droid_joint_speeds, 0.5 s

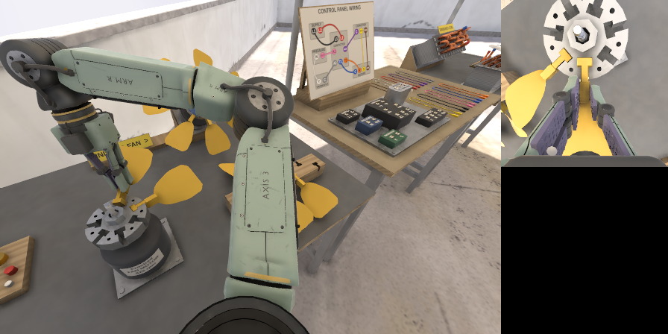R joints 14 112 -77 95 -58 107 87, 575 272 215, -16 -12 -98, -2 99 -12, 13. Torso joints 603. Base. Camera 238 -6 558, 72 -5 -69, -7 -100 0

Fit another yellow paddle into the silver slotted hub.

[0.05, -0.14, 0.01, -0.08, 0.09, -0.01, -0.11, 0.94, 0.000, 0.000, 0.000, 0.000]
